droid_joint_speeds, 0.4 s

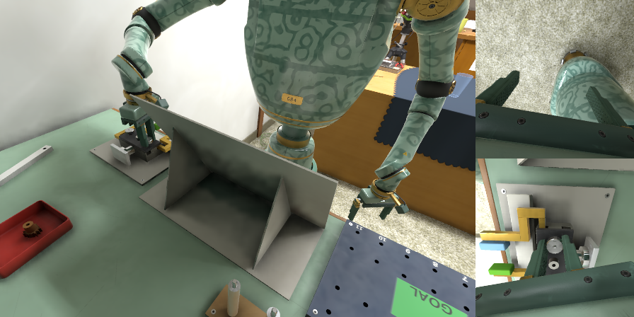R joints 30 61 -45 110 91 -101 153, 379 -347 866, 0 0 -100, 99 11 0, 24. L joints -33 25 -12 87 30 -52 57, 79 334 587, 0 0 -100, 51 -86 0, 110. Torso joints 382. Base. Camera 818 139 1277, -72 -32 -61, -44 90 4

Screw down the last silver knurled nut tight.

[-0.03, -0.02, 0.05, -0.01, 0.01, -0.03, -1.97, 0.64, 0.00, 0.00, 0.00, -0.01, 0.00, 0.00, 0.00, 0.00, 0.001, 0.000, 0.000, 0.000]
